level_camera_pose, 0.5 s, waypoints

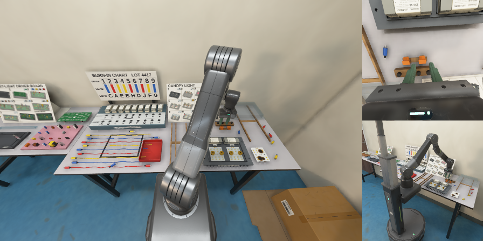R 309 634 610, 0 100 0, -100 0 -3, 35. Base. Head 0 45. Camera 709, 0 71 71, 100 0 0
R577658403500600500400500497035 B500500500 E500500

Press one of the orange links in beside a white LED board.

R577671403500600500400500497035
